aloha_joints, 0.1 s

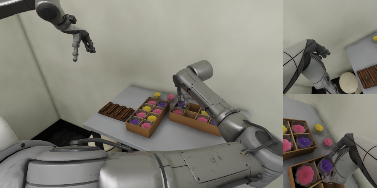R joints 46 58 -38 99 64 -64 14, 721 -309 865, 0 0 -100, 88 47 0, 32, tips 13 16 134, 16 80 136, 7 48 70, -11 46 62. L joints 103 62 -73 98 -99 81 -120, 631 133 1114, 0 0 -100, -100 0 0, 104, tips 9 10 133, 25 -112 135, 6 -113 135, -11 -113 131. Torso joints 629. Base. Camera 13 -375 1339, 80 31 -52, 33 -94 -6
[1.792, 1.084, -1.266, 1.703, -1.729, 1.409, -2.101, 1.00, 0.009, 0.010, 0.133, 0.025, -0.112, 0.135, 0.006, -0.113, 0.135, -0.011, -0.113, 0.131, 0.810, 1.009, -0.669, 1.729, 1.122, -1.123, 0.253, 0.30, 0.013, 0.016, 0.134, 0.016, 0.080, 0.136, 0.007, 0.048, 0.070, -0.011, 0.046, 0.062, 0.629, 0.000, 0.000, 0.000]

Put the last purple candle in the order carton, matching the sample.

[1.792, 1.084, -1.266, 1.703, -1.729, 1.409, -2.101, 1.00, 0.009, 0.010, 0.133, 0.025, -0.112, 0.135, 0.006, -0.113, 0.135, -0.011, -0.113, 0.131, 0.811, 1.010, -0.668, 1.730, 1.123, -1.124, 0.253, 0.31, 0.013, 0.015, 0.134, 0.016, 0.079, 0.136, 0.007, 0.048, 0.070, -0.011, 0.045, 0.062, 0.629, 0.000, 0.000, 0.000]
